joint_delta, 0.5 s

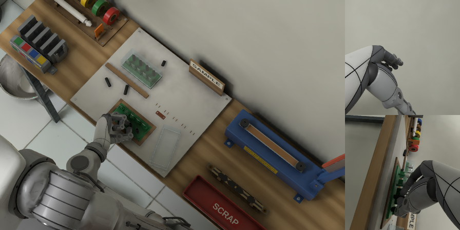R joints 8 43 -83 114 -58 -80 40, 397 -190 27, 63 -57 -53, 71 70 9, 0, tips 18 40 123, 19 62 124, 7 49 68, -11 47 61. L joints 73 53 -2 139 -120 88 -65, 442 55 699, 36 -89 -28, -91 -26 -33, 104, tips 9 10 133, 25 -112 135, 7 -113 135, -11 -113 131. Torso joints 879. Camera -13 -516 1665, 29 13 -95, 44 -90 1

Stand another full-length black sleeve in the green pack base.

R493476521543516473484508t499494500i499506500m499499508r500498508 L499500500501500500500500
